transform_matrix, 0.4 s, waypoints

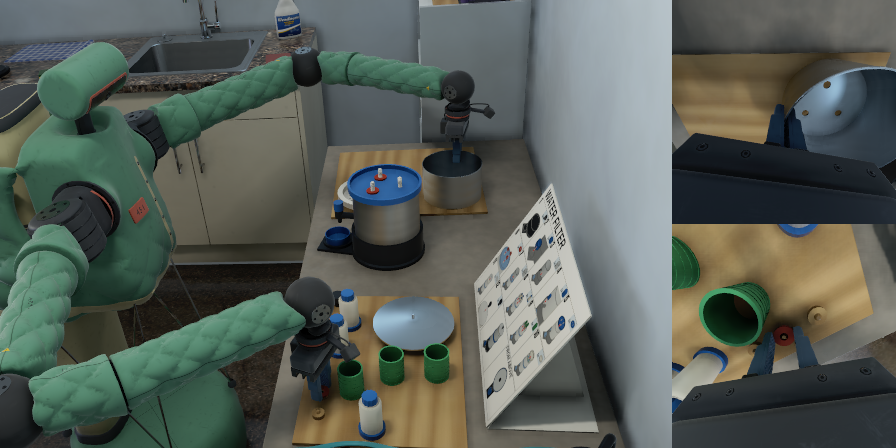R 642 -504 29, 0 0 -100, -36 -93 0, 27. L 947 321 86, 0 0 -100, -22 -98 0, 3. Base. Camera 832 -1430 984, -12 84 -53, 99 9 -8
right matrix: 0.935 -0.356 0.002 0.642 -0.356 -0.935 0.001 -0.504 0.002 -0.001 -1.000 0.029; gripper: 0.027
left matrix: 0.975 -0.220 0.000 0.947 -0.220 -0.975 0.001 0.321 0.000 -0.001 -1.000 0.086; gripper: 0.003
base: 0.000 0.000 0.000

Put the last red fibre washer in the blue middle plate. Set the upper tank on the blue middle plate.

right matrix: 0.933 -0.359 0.001 0.642 -0.359 -0.933 -0.001 -0.503 0.002 0.000 -1.000 0.030; gripper: 0.023
left matrix: 0.975 -0.224 0.001 0.947 -0.224 -0.975 0.002 0.323 0.001 -0.002 -1.000 0.086; gripper: 0.000
base: 0.000 0.000 -0.001
